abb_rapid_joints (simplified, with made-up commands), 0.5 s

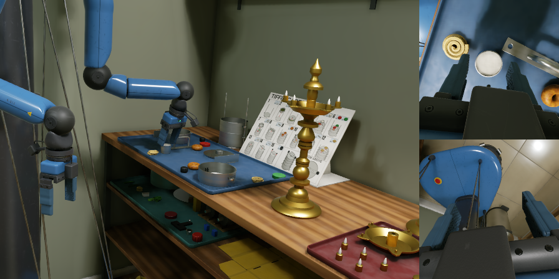R joints 0 -36 111 0 -75 0, 190 -216 851, 0 0 -100, 0 -100 0, 94. L joints 31 -9 98 -16 -100 123, 271 400 894, -29 13 -95, 42 91 0, 58. Torso joints 845. Base. Camera 785 -1124 1308, -21 95 -24, 97 24 8
T_ROB_R: MoveAbsJ [-0.1,-36.4,110.8,-0.2,-74.5,0.2], v10, fine, tool0;
T_ROB_R: g_MoveTo 94.0;
T_ROB_L: MoveAbsJ [31.0,-8.6,98.2,-15.6,-100.1,122.9], v10, fine, tool0;
T_ROB_L: g_MoveTo 57.6;
Set_torso [845.0];
Set_base [0.0,0.0,0.0];

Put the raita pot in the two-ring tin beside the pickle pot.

T_ROB_R: MoveAbsJ [-0.2,-36.4,110.8,-0.3,-74.5,0.2], v10, fine, tool0;
T_ROB_L: MoveAbsJ [31.8,-8.7,95.6,-15.7,-97.2,122.9], v40, fine, tool0;
T_ROB_L: g_MoveTo 34.6;
Set_base [0.0,0.1,0.0];
